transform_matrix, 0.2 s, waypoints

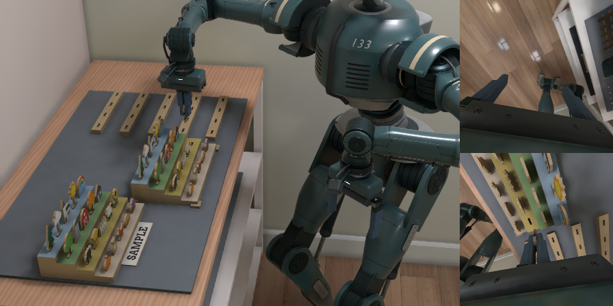R 351 -341 135, -1 0 -100, 54 -84 0, 4. L 369 282 130, 0 0 -100, 0 -100 0, 110. Base. Camera 1393 1149 1129, -53 -66 -53, -77 64 -2
right matrix: 0.841 0.541 -0.011 0.351 0.541 -0.841 -0.003 -0.341 -0.011 -0.003 -1.000 0.135; gripper: 0.004
left matrix: 1.000 0.001 0.000 0.369 0.001 -1.000 0.000 0.282 0.000 0.000 -1.000 0.130; gripper: 0.110
base: 0.000 0.000 0.000

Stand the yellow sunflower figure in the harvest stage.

right matrix: 0.752 0.660 -0.003 0.352 0.660 -0.752 -0.001 -0.322 -0.003 -0.001 -1.000 0.095; gripper: 0.000
